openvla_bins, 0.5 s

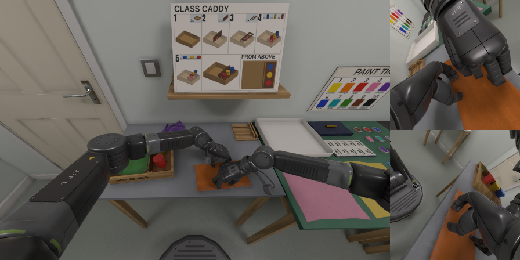R 133 240 601, -3 66 75, -99 6 -9, 36, tips 15 21 124, 24 72 125, 6 72 125, -10 40 66, -21 40 59. L 121 173 670, 1 74 67, -99 8 -7, 36, tips 15 -21 125, 24 -73 126, 6 -72 126, -10 -40 66, -21 -39 59. Base. Head 0 42. Camera 612, 0 -72 -70

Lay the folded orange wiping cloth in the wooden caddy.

128 133 133 128 128 128 94 128 128 128 128 128 128 128 128 128 128 128 128 128 128 128 128 133 133 128 128 128 96 128 128 128 128 128 128 128 127 128 128 128 128 128 128 128 128 128 128 128 128
